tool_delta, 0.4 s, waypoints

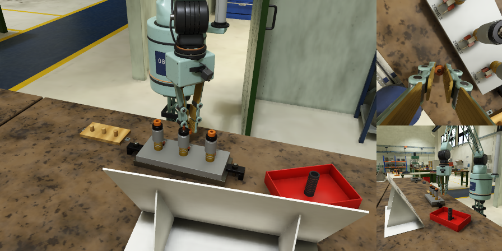R 10 556 862, 0 100 -1, -85 0 -52, 19. Camera 624, 1 54 84, 100 -1 0

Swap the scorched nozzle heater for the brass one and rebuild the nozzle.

R533527409500499500482
